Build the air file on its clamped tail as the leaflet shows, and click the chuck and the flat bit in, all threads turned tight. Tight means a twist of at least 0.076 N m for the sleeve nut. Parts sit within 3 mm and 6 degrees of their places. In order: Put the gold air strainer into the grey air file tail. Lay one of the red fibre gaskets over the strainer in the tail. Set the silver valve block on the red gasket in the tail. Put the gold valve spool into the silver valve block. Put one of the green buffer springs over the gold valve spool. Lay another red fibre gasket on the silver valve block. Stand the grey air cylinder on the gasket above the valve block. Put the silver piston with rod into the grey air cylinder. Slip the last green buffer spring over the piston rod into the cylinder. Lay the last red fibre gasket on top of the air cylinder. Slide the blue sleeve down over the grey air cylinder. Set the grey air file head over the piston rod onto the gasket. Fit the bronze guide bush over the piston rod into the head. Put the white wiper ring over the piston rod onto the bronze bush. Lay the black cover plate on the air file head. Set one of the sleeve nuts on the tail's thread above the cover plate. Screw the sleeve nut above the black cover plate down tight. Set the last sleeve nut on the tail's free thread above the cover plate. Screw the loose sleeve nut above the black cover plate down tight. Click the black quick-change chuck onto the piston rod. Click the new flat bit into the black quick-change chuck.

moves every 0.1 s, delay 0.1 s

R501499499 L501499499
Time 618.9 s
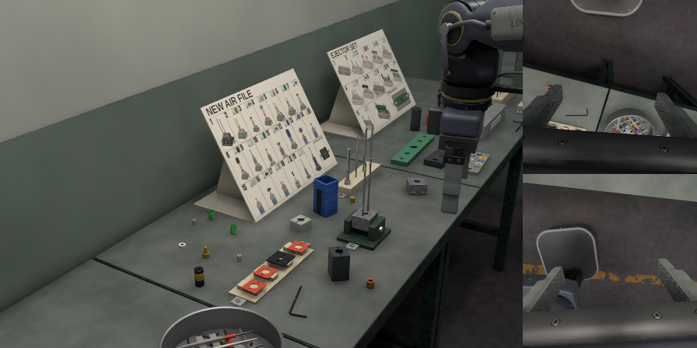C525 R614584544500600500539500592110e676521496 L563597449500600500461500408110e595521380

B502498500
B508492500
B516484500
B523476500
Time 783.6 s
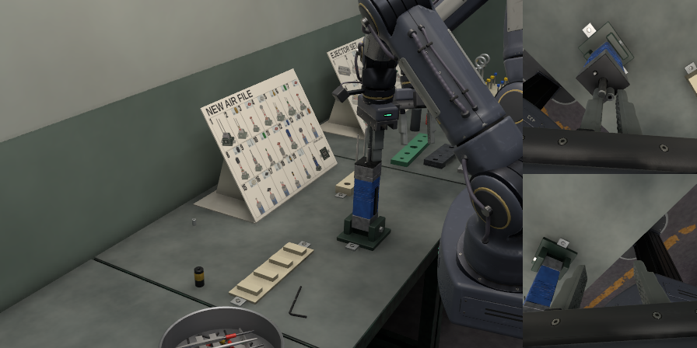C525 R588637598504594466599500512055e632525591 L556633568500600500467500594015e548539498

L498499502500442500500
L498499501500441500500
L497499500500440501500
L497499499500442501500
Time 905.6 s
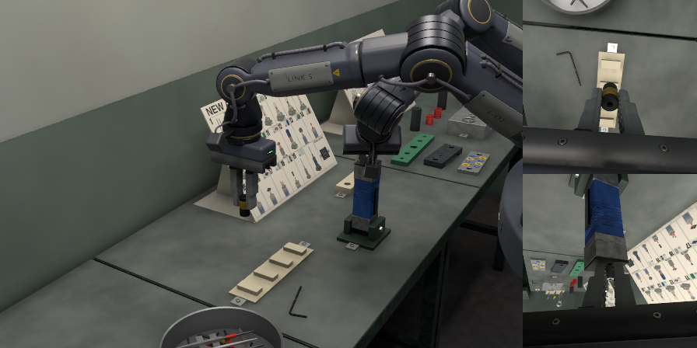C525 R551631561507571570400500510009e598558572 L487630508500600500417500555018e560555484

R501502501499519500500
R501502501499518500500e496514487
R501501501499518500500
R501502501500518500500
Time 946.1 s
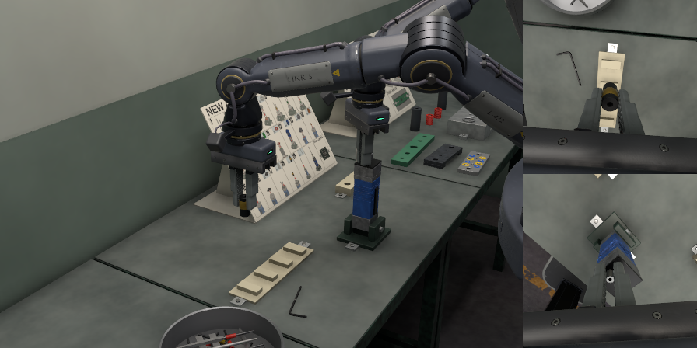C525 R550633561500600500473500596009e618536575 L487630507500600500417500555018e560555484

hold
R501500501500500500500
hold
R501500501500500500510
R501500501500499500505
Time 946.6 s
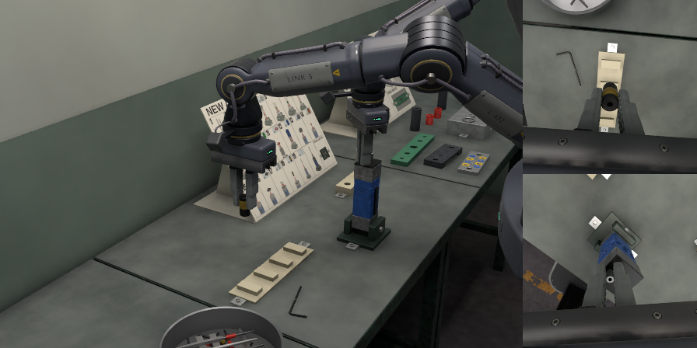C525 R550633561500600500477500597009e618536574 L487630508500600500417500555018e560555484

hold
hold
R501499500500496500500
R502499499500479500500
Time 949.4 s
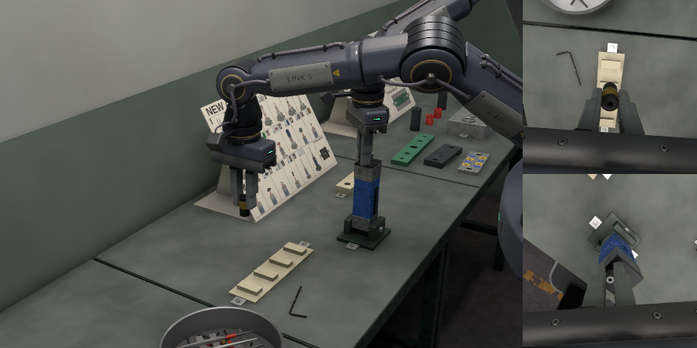C525 R550633561500600499477501597009e618536574 L487630508500600500417500555018e560555484

hold
hold
hold
hold
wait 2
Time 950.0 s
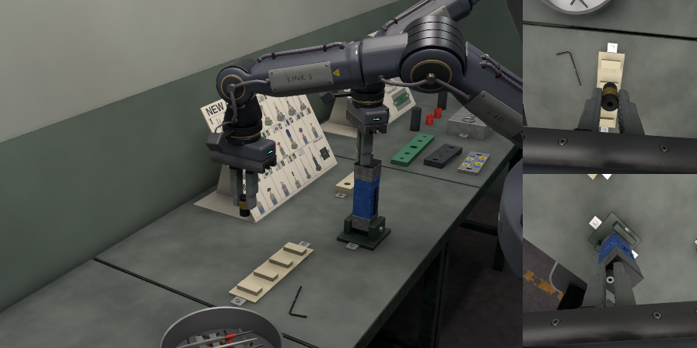C525 R550633561500600499477501597009e618536574 L487630508500600500417500555018e560555484

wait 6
R501499501500499500510
R501499501500499500505
hold
hold
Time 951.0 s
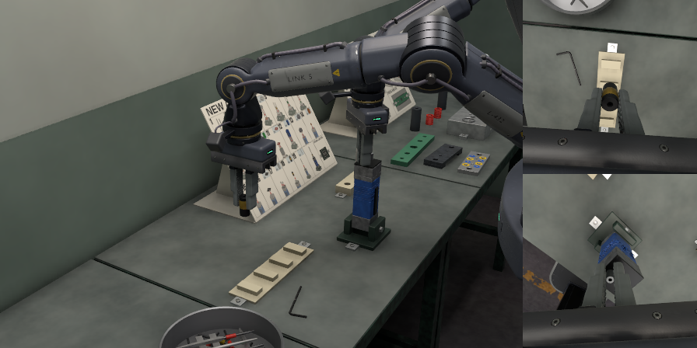C525 R550633561500600499477501597009e618536574 L487630508500600500417500555018e560555484

hold
hold
R502500500500487500500
R503500499500464500500
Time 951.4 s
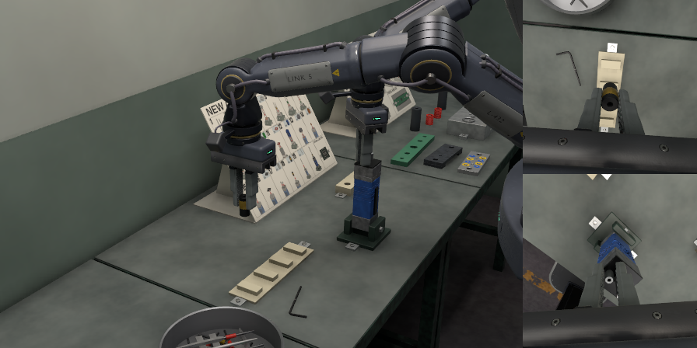C525 R550633561500600499476501597014e618536574 L487630508500600500417500555018e560555484

R503499500500448501500
R503499499500442501500
R503499499500455500486
R502499500500478500500
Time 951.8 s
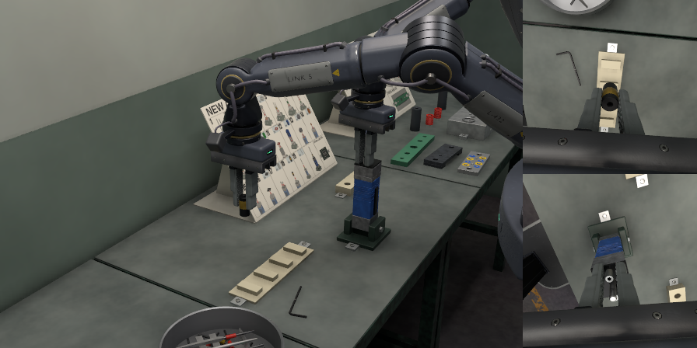C525 R550633561500600499420500561014e617536581 L487630508500600500417500555018e561555484

hold
hold
hold
hold
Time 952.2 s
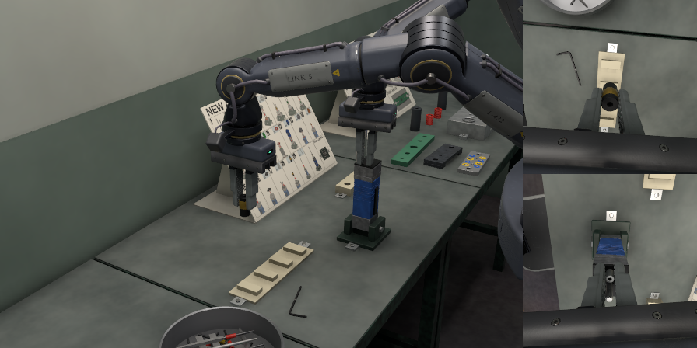C525 R550633560500600499410500544009e616536583 L487630508500600500417500555018e561555484

R501500501500509500500e500500493
R500500501500524500500
R500500501500535500500
R500500502500539500500
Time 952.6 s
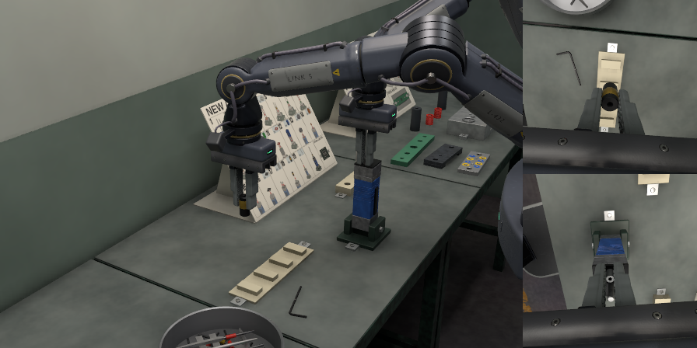C525 R550633560500600499418501558009e617536580 L487630508500600500417500555018e560555484

R500500502500539500500
R500500502500538500500
R500500502500531500500
R501500502500515500500
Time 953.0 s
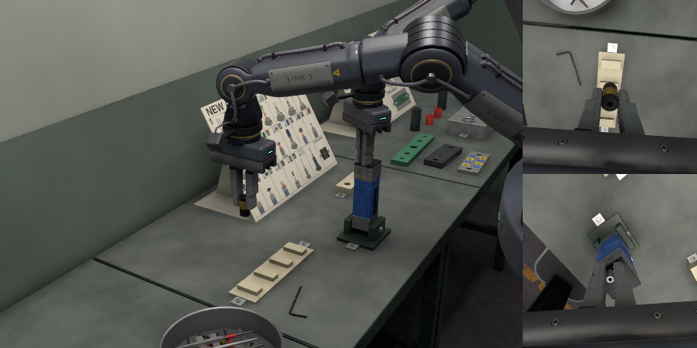C525 R550633561500600499463501593009e617536575 L487630508500600500417500555018e560555484

R501500502500504500500
hold
hold
hold
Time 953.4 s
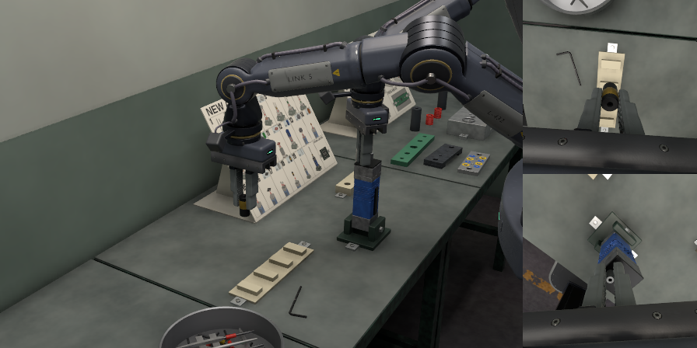C525 R550633561500600499476501597008e618536574 L487630508500600500417500555018e560555484

R501500501500500500510
R501500501500500500506
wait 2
R502499501
hold
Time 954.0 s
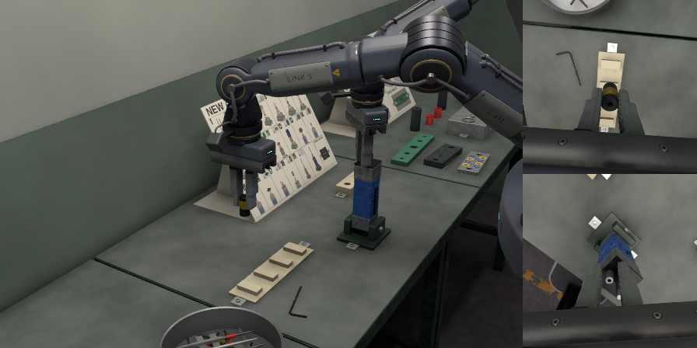C525 R550633561500600499477501597018e617536574 L487630508500600500417500555018e560555484

L506495505
L514488513
L524485522
L533487530
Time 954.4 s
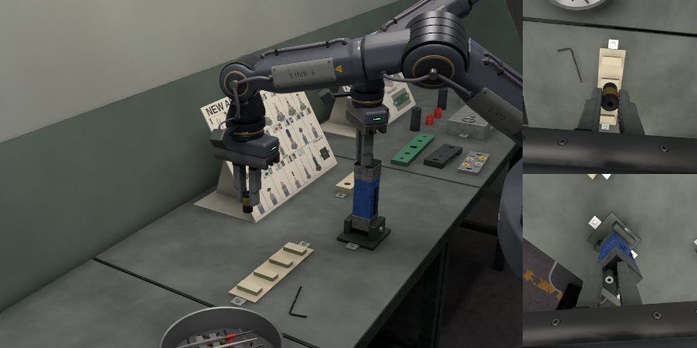C525 R550633561500600499476501597014e618536574 L490628510500600500417500555018e562553484

R497494500 L538489534
R488483499 L539490535
R482481510500497501500 L538490535
R480488529500493501500 L538490536
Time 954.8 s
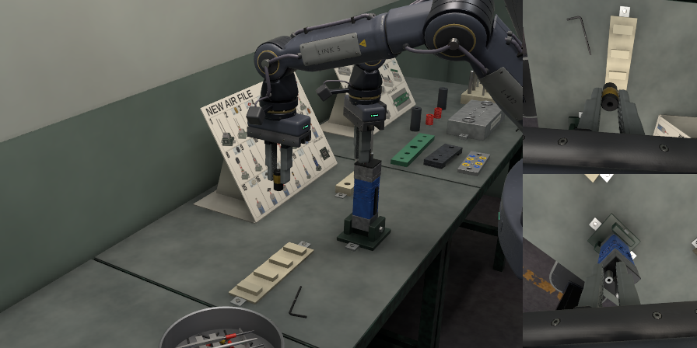C525 R547629561500600499476501597014e617536574 L505623523500600500417500555018e571542485

R483496544500491501509 L538490536
R488500549500490501500 L538490535
R495501550501489502500 L538490534
R502502551501488502500e502498525 L539490535
